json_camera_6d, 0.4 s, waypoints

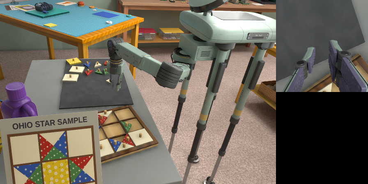R -129 -32 1263, -7 85 53, 96 20 -19, 24. Base. Camera 750, 7 -84 -53
{"arm": {"position": [-0.129, -0.032, 1.263], "rotation": [0.267, -0.494, 0.828, 0.961, 0.196, -0.193], "gripper": 0.024}, "base": [0.000, 0.000, 0.000]}

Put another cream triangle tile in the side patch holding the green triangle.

{"arm": {"position": [-0.171, -0.110, 1.405], "rotation": [0.319, -0.487, 0.813, 0.944, 0.234, -0.230], "gripper": 0.024}, "base": [0.000, 0.000, 0.000]}
